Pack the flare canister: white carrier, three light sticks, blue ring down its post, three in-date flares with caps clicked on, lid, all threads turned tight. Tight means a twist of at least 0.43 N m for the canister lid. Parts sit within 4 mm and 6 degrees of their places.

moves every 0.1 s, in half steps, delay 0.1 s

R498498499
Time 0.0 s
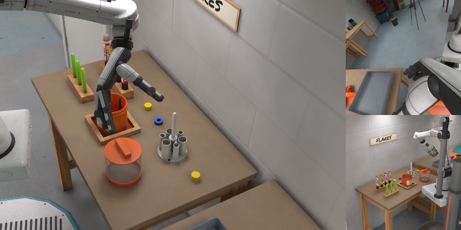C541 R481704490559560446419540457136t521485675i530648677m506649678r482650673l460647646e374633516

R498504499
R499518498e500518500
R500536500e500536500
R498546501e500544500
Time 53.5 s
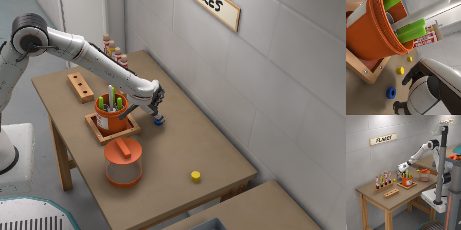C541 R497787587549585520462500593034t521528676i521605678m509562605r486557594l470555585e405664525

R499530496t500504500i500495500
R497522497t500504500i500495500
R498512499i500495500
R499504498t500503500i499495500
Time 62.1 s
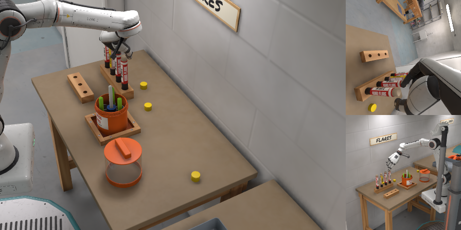C541 R459743628531585543419500558021t521537676i522595678m509562605r486557593l470556585e387656531

R497510497t501500500i500499500
R499502496t500504499i500495499m500500498r499500498l500500498
R499500498t500499500i500501500m500500501r499500500l500499500
Rt500503500i500498500m500500499r500500499l500500499
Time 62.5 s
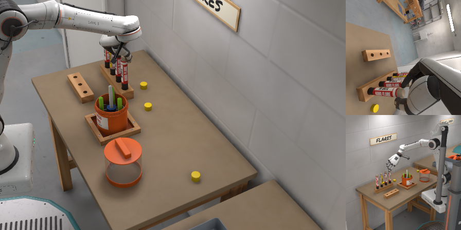C541 R459747628531585543419500558016t522540676i522592678m509562605r486557593l470556584e388657532

Rt500500501i499501501m500500501r500500502l501500501
Rt500504500i500497500m500500501r500500501
Rt500504500i500496500
Rt500505500i500495500
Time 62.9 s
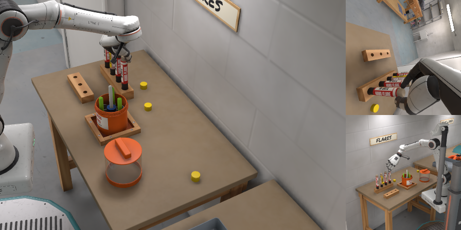C541 R459747628531585543419500558013t522542677i522591678m509562605r486557594l470556585e388657532

Rt500504500i500496500
Rt500499500i499500500
Rt500503499i500496499m500500499r500500499l500500499
Rt500508498i501492498m500500495r500500496l500500496
Rt501511497i502489497l501500496
Rm500500495r500500496l501501496
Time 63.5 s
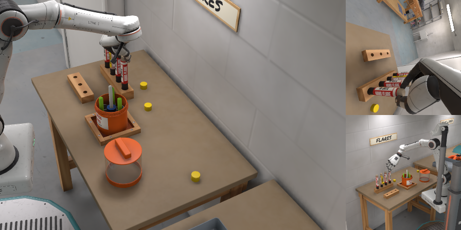C541 R459747628531585543419500558008t522545676i522587678m509562604r486557592l470556583e388657532

Rt501512497i502490497m500500495r500500496l501501496
Ri501490497r500501496
Rm500500496r500501496l500501497
Rm500500496r500501496l500501497
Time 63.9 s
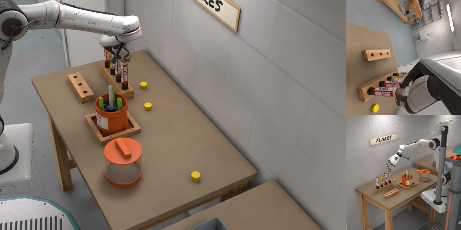C541 R459747628531585543419500558007t522546676i522587678m509562597r486557586l470557578e388657532

R499494496
R499476496m500500496r500501497l500501497
R499454498m500500496r499501497l500501497
R497430497
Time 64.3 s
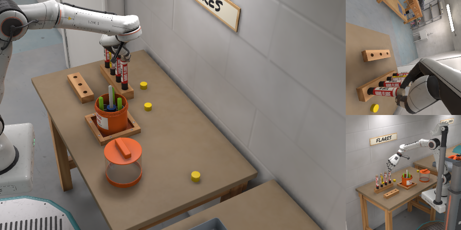C541 R460745628531585543419500558007t522546676i522587678m509562593r486558582l469558575e387657531

R497412490500502500500m500502498r499502499l500501499
R494400475
R494402460500502500500
R493412442500502500500r500502499
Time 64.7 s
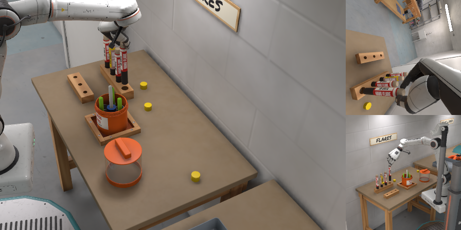C541 R459728626531585543419500559008t522546676i522587678m510564589r486559580l469559573e383654528

R488424426
R486430414500502500500
R487438410498504501500
R486440408
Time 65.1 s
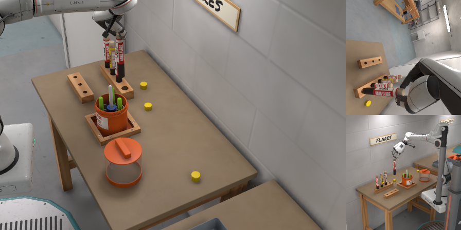C541 R457710611532584543420500560008t522546676i522587678m510564589r486561580l469560572e374651520

R486440408
R487442410499502502500
R489444409
R489450416498502501500
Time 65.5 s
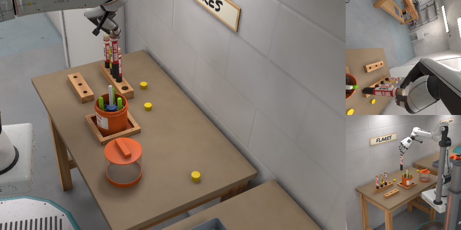C541 R454697592533584542421500562008t522546676i522587678m510564589r486561580l469560572e365649515

R489460424498502501500
R491480436498502501500
R493504450498502501500
R496534466499502502500
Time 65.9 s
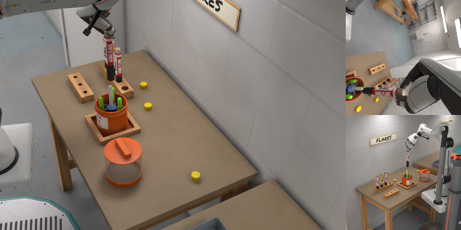C541 R452689575534584542422500563008t522546676i522587678m510564589r486561580l469560572e359649512

R497558478499502502500
R498582488498502501500
R498594494
R497592497
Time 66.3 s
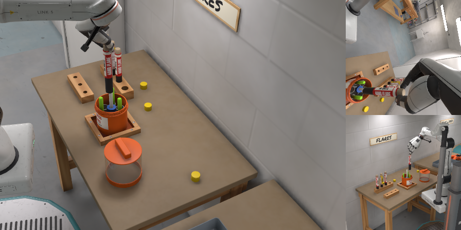C541 R451701570534585541423500564008t522546676i522587678m510564589r486561580l469560572e356649512

R498578499500502500500
R498558499
R499538498
R499518496
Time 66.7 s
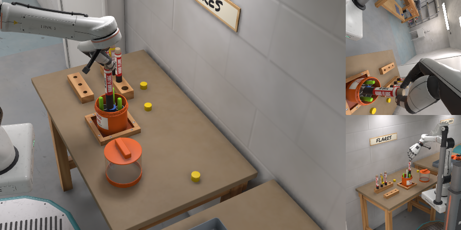C541 R451719570534585541424499565008t522546676i522587678m510564589r486561580l469560572e357649512

hold
hold
hold
R499508498
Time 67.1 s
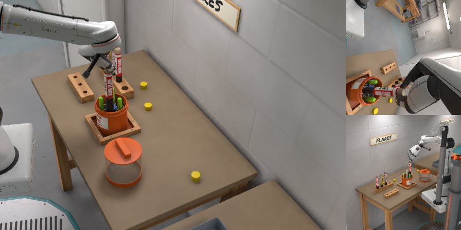C541 R451721570534585541424500565008t522546676i522587678m510564589r486561580l469560572e357649512

R497518497
R497524497
R499522496
R499520496
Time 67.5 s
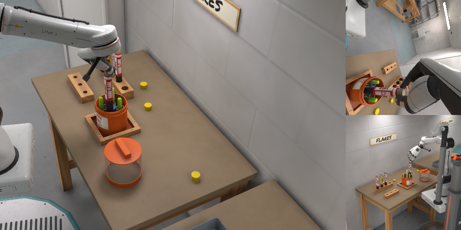C541 R451725570534585541424500565008t522546676i522587678m510564589r486561580l469560572e357649512

R499516498
R499508498
hold
hold
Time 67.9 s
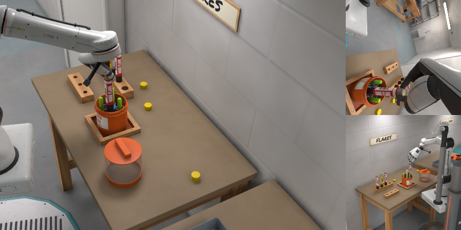C541 R451729569534585541424500565008t522546676i522587678m510564589r486561580l469560572e358649512

R498520499
R497544497
R499560496
R499560498
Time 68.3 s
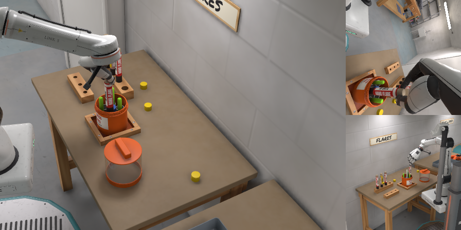C541 R451734569534585541424500565008t522546676i522587678m510564589r486561580l469560572e359649512

R498552499t500511497i502489497
R498534499t500508498i501492498
Rt500503499i500497499
R499498498t500499500i500501500
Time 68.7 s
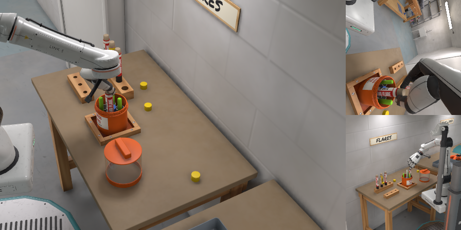C541 R451745569534585541424499565008t522546676i522587678m510564589r486561580l469560572e363649513

R499492498t500499500i500501500
R499492498t500498500i500502500
Rt500498500i499502500
Rt500494500i499505500m500499502r500499502l500499502
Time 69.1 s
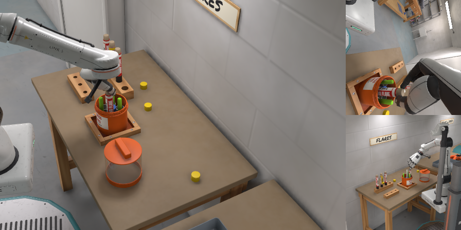C541 R451744569534585541424500565012t522544677i522589678m510564589r486561580l469560572e362649513

Rt500491500i500509500m499501505r500500505l500500504
Rt500492500i500508500m499499507r500498505l500498505
Rm500498511r500495506l502497508
Rr500497506
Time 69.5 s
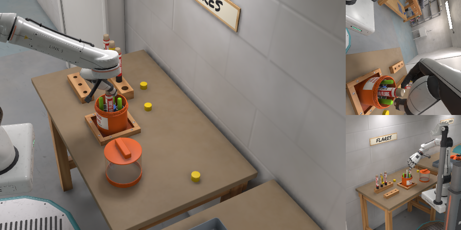C541 R451744569534585541424500565024t521535677i522598678m509564594r486560584l468559576e362649513

Rm500500503r500498505l501498504
Rm499500503r500500503l500500503
Rr500500503l500500502
Rm500500503
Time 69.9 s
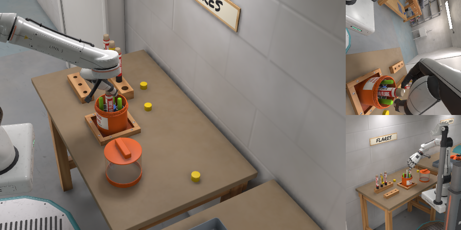C541 R451744569534585541424500565026t521534676i522600678m509562603r486556591l469556584e362649513

Rm500500502r500501502
hold
R500486500t500499500i500501500
R500464500500498500500
R499440504
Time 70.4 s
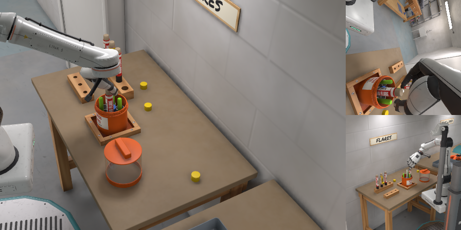C541 R451742569534585541424500565026t521534676i522600678m509561605r486557593l469556584e362649512

R498420515500496500500i500499500
R499424538500494500500
R502448566500492500500
R502478589500492500500
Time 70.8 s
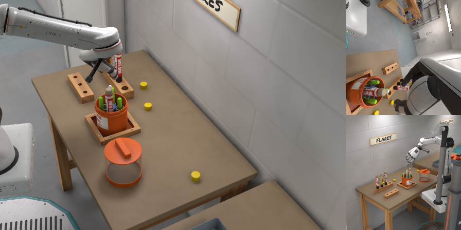C541 R451727575533585541421500562027t521533676i522600678m509561605r486557593l469556584e359649512

R501500600500494500500
R499514601502494499500
R500518602504494499500
R500518602504494499500
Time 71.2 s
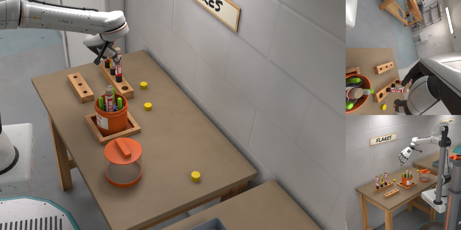C541 R451727597531586542418501558027t521533676i522600678m509561605r486557593l469556584e367650515

R500520602502494499500
R499520601502494499500
R499522601504494499500
R498522597504494499500
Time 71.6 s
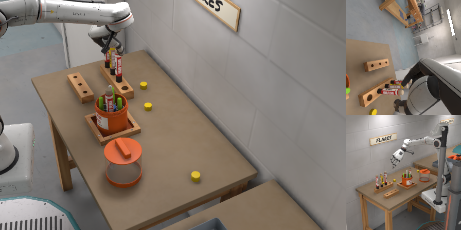C541 R451732620529586543416501554027t521533676i522600678m509561605r486557593l469556584e377652524

R500524594504494499500
R499520580504494499500
R499516557
R499508532
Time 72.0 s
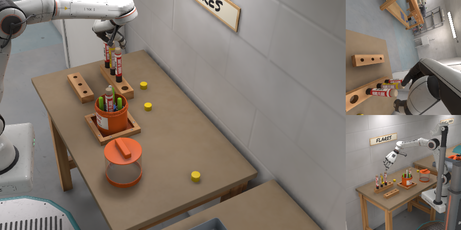C541 R451737639527586544414501551027t521533676i522600678m509561605r486557593l469556584e385657534

R500502513
hold
hold
hold
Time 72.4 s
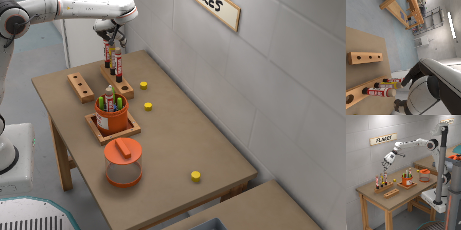C541 R451737642527585545414501551027t521533676i522600678m509561605r486557593l469556584e387658536

hold
R499498496
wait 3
R499516496t500505500i499494500
R501532496500498500500
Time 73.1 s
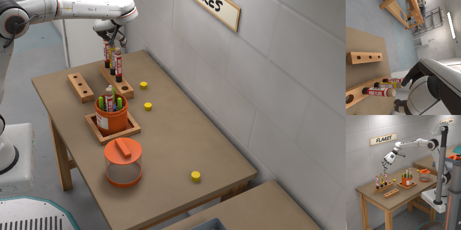C541 R451737642527585545414500551027t521533676i522600678m509561605r486557593l469556584e387658536

R501538498i500494499
R501530498t500504500i500496499
R499522496t500501500i500496499
R497512497t500504499i500494499m500500498r500500498l501500498
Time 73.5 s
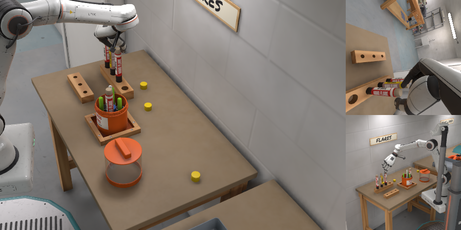C541 R452745642527585546413500550018t522538676i522594678m509561605r486557593l469556584e389659537

R498504499t499500500i500501500m500500501r500500501l501500500
Rt500504500i500498500m500501500r500500499l501500500
Rt500500501i500501501m500501502r500500501l500500501
Rt500501500i500498500m500501500
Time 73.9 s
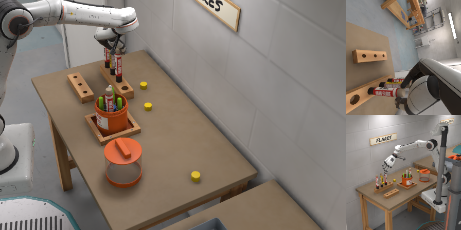C541 R452747642527585546413500550015t521541676i522592678m509562605r486557593l470556584e389659538

Rt500506499i500494499m500500497r500501498l500500498
Rt500505500i500496500m500499500r500500501l500500501
Ri500497500m500500501
Rt500500499i500499500r500500501l500500501
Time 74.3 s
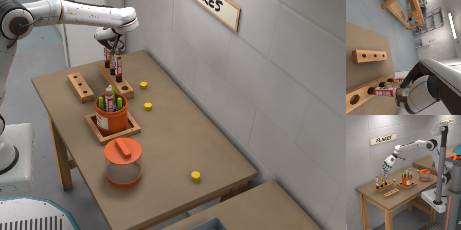C541 R452747642527585546413500550009t521545677i522589678m509561604r486557593l470556584e389659538

Rt501504498i501495498m500500498r500500497l501500498
Rt501509497i501491497m500500495r500500496l501501496
Rr500500496
Rm500500495r500500496l501501496
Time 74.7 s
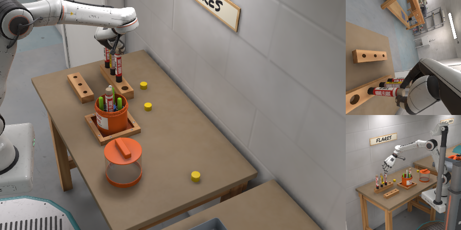C541 R452747642527585546413500550008t522545676i522587677m509562601r486557590l470556582e389659538

Rm500500496r500500496l501501497
Rt500509498i501492498m500500496r500500496l501501497
Rm500500496r500501496l500501497
Rm500500496r499501496l500500497
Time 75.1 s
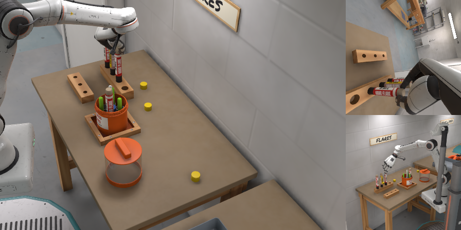C541 R452747642527585546413500550008t522546676i522587677m509562596r486557586l470558578e389659538

R499494496t501509498i501491498m500500496r499501496l500501497
R499476496500502500500m500500496r499501497l500501497
R498454499500504500500
R497428497500506500500m500501497r500502498l500501498
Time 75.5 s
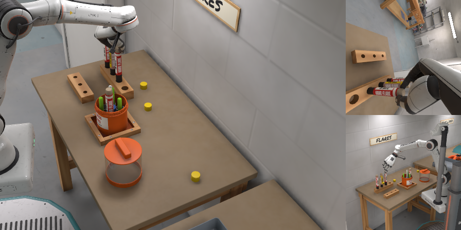C541 R452744641527585545414500551008t522546676i522587678m510562591r486558581l469559574e389659537

R499414490500508500500
R501406475500510500500
R502410458500512500500m500501500r499502499
R505422436500512500500
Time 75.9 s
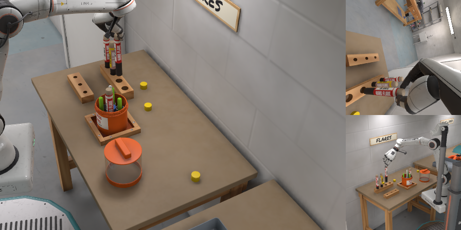C541 R452726638530585543417500556008t522546676i522587678m510563589r486560580l469560572e384656533

R508438416500514500500
R509450405500514500500
R510458403500514500500
R511460398500514500500
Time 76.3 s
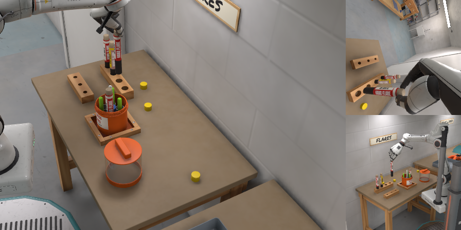C541 R454713620535585541424500565008t522546676i522587678m510564589r485561579l469560572e374651523

R509460399498514501500
R509462401498514501500
R511466405498514501500
R509480414498514501500
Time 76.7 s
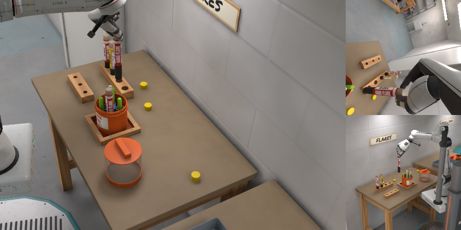C541 R457705598539584537431500572008t522546676i522587678m510564589r485561579l469560572e364649515

R507496429498514501500
R505522448498512501500
R503544463498510501500
R500562479498508501500
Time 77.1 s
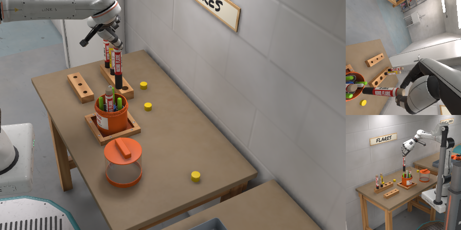C541 R458706584542584534438499578008t522546676i522587678m510564589r485561579l469560572e357649512

R499568490498508501500
R499558496498506499500
R498538499498504499500
R498518499t499509498
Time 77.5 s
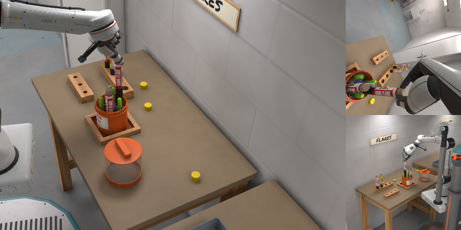C541 R459720582543585531442500582008t522546676i522587678m510564589r485561579l469560572e356649511

hold
hold
hold
hold
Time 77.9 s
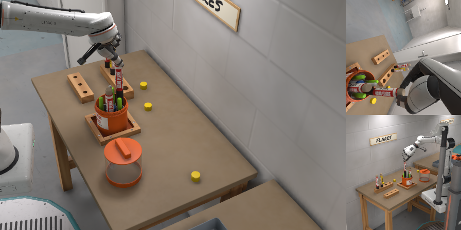C541 R458721582543585530443500582008t521546676i522587678m510564589r485561579l469560572e356649511

hold
hold
hold
R496508501
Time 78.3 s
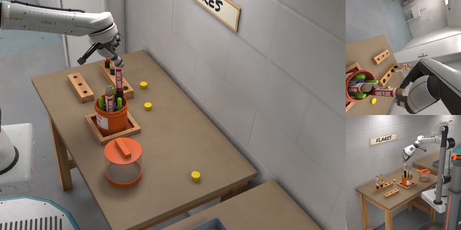C541 R458721582543585530443500582008t521546676i522587678m510564589r485561579l469560572e356649511

R495520504
R497524503
R498522501
R498520501
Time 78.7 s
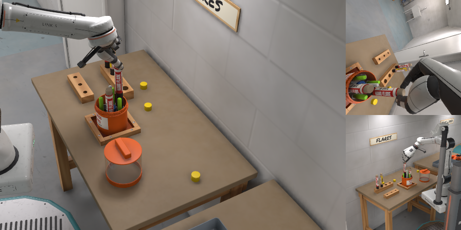C541 R458726583543585530443500582008t521546676i522587678m510564589r485561579l469560572e356649512

R498516499
R498510499
R499502498
hold
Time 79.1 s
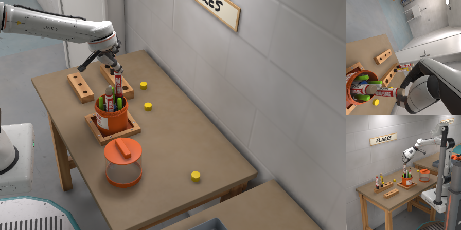C541 R458729584543585530443500582008t521546676i522587678m510564589r485561579l469560572e356649512

hold
R501520496
R500544494
R501558496
